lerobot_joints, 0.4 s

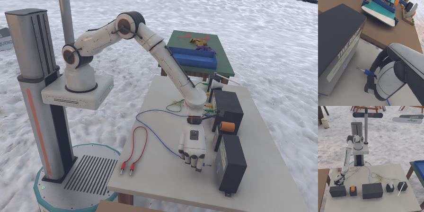R joints 18 53 81 -60 47 104, 716 -302 33, 17 8 -98, -7 -99 -10, 0, tips 24 52 154, 26 81 156, 9 64 89, -14 61 80, -31 59 73. Torso joints 541. Base. Camera 567 -986 716, -6 86 -51, 99 12 8
{"j1.pos": 17.6, "j2.pos": 52.5, "j3.pos": 81.2, "j4.pos": -59.8, "j5.pos": 46.8, "j6.pos": 103.8, "grip.pos": 0, "thumb_x.pos": 24.4, "thumb_y.pos": 51.7, "thumb_z.pos": 153.9, "index_x.pos": 25.8, "index_y.pos": 81.2, "index_z.pos": 155.8, "middle_x.pos": 9.4, "middle_y.pos": 63.8, "middle_z.pos": 89.0, "ring_x.pos": -14.1, "ring_y.pos": 60.9, "ring_z.pos": 79.8, "little_x.pos": -31.0, "little_y.pos": 59.1, "little_z.pos": 72.7, "t1.pos": 541.5, "forward.pos": 0.0, "left.pos": 0.0, "turn_left.pos": 0.0}

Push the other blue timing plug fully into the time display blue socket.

{"j1.pos": 17.0, "j2.pos": 55.9, "j3.pos": 74.6, "j4.pos": -58.0, "j5.pos": 49.8, "j6.pos": 99.9, "grip.pos": 0, "thumb_x.pos": 25.7, "thumb_y.pos": 61.4, "thumb_z.pos": 149.8, "index_x.pos": 27.5, "index_y.pos": 71.1, "index_z.pos": 150.6, "middle_x.pos": 9.4, "middle_y.pos": 63.5, "middle_z.pos": 89.6, "ring_x.pos": -14.3, "ring_y.pos": 61.3, "ring_z.pos": 79.5, "little_x.pos": -30.3, "little_y.pos": 58.7, "little_z.pos": 73.1, "t1.pos": 541.5, "forward.pos": 0.0, "left.pos": 0.0, "turn_left.pos": 0.0}
